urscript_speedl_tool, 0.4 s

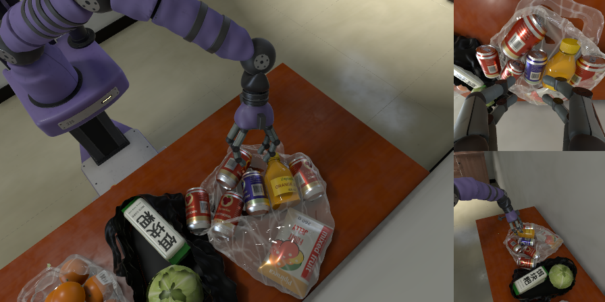R -4 740 391, -9 88 -47, 94 23 26, 44, tips 18 -30 146, 18 30 146, -18 30 147, -18 -30 147. Camera 1629, -8 87 48, 100 9 0

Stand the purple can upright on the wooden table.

speedl(in_tool([-0.012, 0.006, 0.012, -0.05, 0.02, -0.18]), a=5)
rq_move(131)
set_thumb([0.000, -0.031, 0.000])
set_index([0.000, 0.027, 0.000])
set_middle([0.000, 0.027, 0.001])
set_ring([0.000, -0.027, -0.003])
